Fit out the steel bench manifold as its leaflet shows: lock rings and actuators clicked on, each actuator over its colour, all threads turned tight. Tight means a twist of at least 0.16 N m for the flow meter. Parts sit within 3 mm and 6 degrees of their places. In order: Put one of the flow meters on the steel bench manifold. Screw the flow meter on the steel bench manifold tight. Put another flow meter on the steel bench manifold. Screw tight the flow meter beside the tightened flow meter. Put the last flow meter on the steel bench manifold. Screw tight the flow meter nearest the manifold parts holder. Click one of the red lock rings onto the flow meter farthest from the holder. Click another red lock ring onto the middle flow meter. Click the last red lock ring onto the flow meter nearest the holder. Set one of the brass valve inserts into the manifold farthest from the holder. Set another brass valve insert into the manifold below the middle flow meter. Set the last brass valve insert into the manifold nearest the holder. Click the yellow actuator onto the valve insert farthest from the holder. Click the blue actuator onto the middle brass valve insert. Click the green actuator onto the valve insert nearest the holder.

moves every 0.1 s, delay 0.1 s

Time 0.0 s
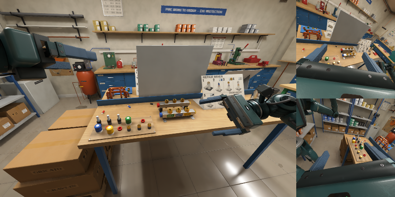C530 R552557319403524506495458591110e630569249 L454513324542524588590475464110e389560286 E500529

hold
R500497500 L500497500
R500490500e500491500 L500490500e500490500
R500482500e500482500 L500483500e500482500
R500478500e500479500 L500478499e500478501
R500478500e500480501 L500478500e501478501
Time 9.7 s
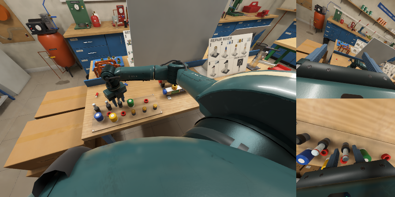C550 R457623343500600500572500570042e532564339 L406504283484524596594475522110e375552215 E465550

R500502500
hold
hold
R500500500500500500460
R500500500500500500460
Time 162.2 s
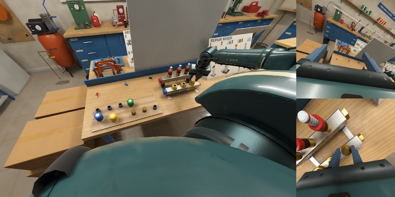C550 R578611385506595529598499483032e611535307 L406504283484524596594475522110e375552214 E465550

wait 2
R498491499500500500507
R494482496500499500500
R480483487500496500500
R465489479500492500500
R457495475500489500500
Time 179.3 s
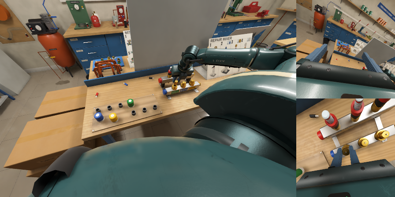C550 R546606375496595532599500511022e607537313 L406505283484524596594475522110e375552214 E465550

R500511501
R500512500
R500509500
R500506500
R500504500
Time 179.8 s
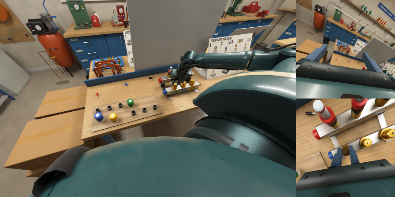C550 R546611375496595532599500511022e606538314 L406505283484524596594475522110e375552214 E465550

hold
hold
R500500500
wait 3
R500500500500500500510
hold
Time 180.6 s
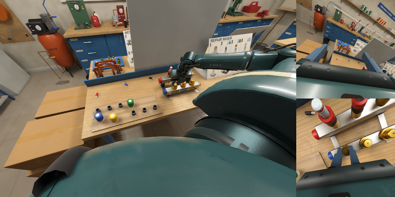C550 R546612375496595532599500511023e606538314 L406505283484524596594475522110e375552214 E465550

hold
hold
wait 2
R499490499500500500523
R495480496500499500500
R480481488500496500500
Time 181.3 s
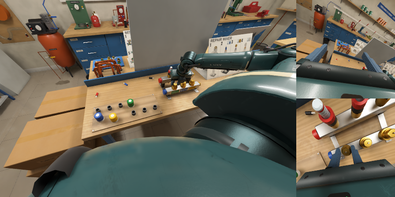C550 R545609375496595532599500512032e607537314 L406505283484524596594475522110e375552214 E465550

R465488480500493500500
R457495476500489500500
R455499474500487500500
R454502473500486500500
R453504473500486500500
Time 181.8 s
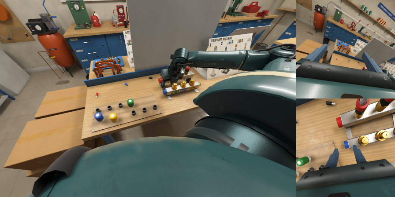C550 R525604363490594531596500530054e599543322 L406505283484524596594475522110e375552214 E465550

R454504473500486500500
R454503473500485500500e472515521
R453503473500485500500e466514522
R453503473500486500500
R454503473500486501500
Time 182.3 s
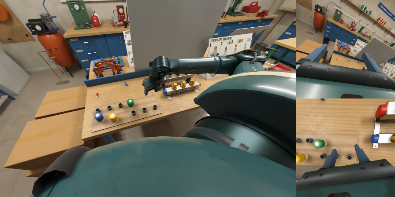C550 R499606348482594528584499555055e582552334 L406505283484524596594475522110e375552214 E465550

R454503473500486501500
R454503473500486500500
R454503473500486500500
R454503472500485501500e455509508
R455504472500486501500e455506506
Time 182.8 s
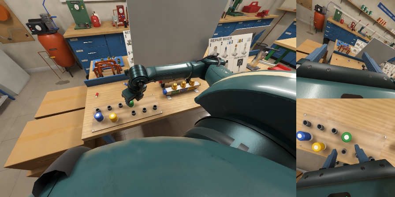C550 R474608333475594522566500575055e558560341 L406505283484524596594475522110e375552214 E465550

R457504474500487501500e456508502
R460506476500489500500e459509499
R469510481500492500500
R477513487500496501500
R488514493
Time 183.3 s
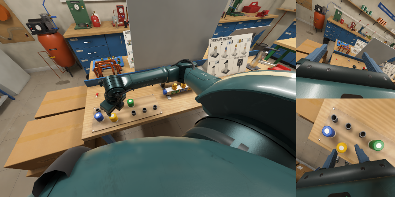C550 R453612321471594517550500587055e538565340 L406505283484524596594475522110e375553214 E465550

R497513498
R500508500500499500500
hold
hold
R500500500
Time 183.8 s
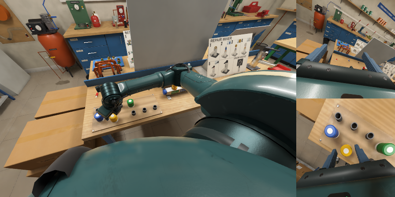C550 R451616320470594517549500587055e537566339 L406505283484524596594475522110e375553214 E465550

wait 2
R500506500500501501500
R501513500
R501518500
R500518500
R500515499
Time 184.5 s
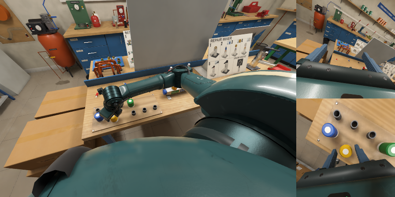C550 R451622320470594517549500587055e538570338 L406505283484524596594475522110e375553214 E465550

R500511500
R500506500
R500502500
hold
R500500500500500500460
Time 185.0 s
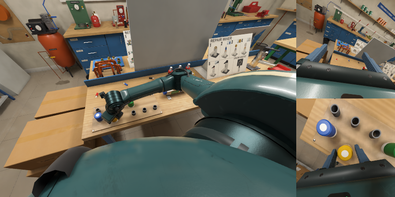C550 R451626320470594517549500587055e538571337 L406505283484524596594475522110e375553214 E465550

R500500500500500500460
R500500500500500500460
R500500500500500500460
R500500500500500500490
R500500500500500500490
R500500500500500500490
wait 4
R502488501
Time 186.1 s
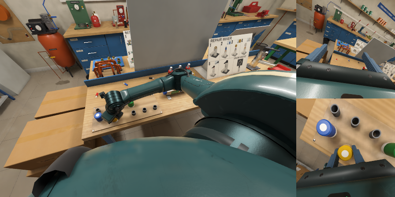C550 R451626320470594517549500587039e538571337 L406505283484524596594475522110e375553214 E465550

R506476503500501500500
R518471509500504500500
R530472516500507500500
R540477521500510500500
R545484523500511500500e545483502
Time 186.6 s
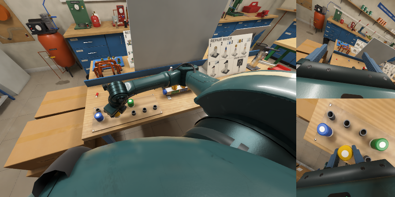C550 R461614325471594519556500583039e550564340 L406505283484524596594475522110e375553214 E465550

R547488525500512500500
R547491525500513500500
R547492525500513499500
R547491525500513499500
R547491525500513500500
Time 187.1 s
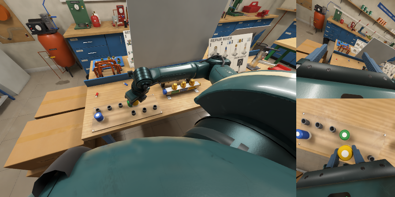C550 R487607338476594526574500568039e577555336 L406504283484524596594475522110e375552214 E465550

R548492525500513500500
R548491524500513500500
R548491525500513500500
R547491525500512499500
R547491524500512499500
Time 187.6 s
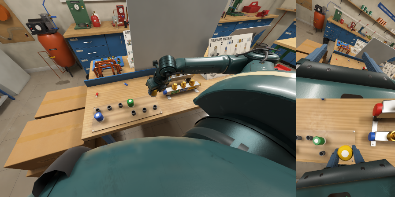C550 R513603352483594530588501547039e599544323 L406505283484524596594475522110e375552214 E465550

R548491524500513500500
R548491525500513500500
R548491525500513499500
R548491524500513499500
R547491524500513500500e514490479
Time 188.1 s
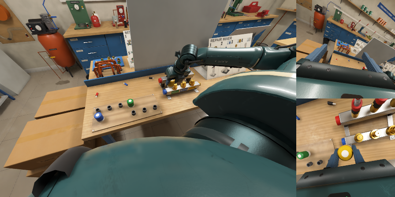C550 R539598365491594533597500525039e610533309 L406505283484524596594475522110e375552214 E465550

R548491524500513500500
R548491524501513500500
R548492524501513499500
R545495523500511500500
R542500522500509500500
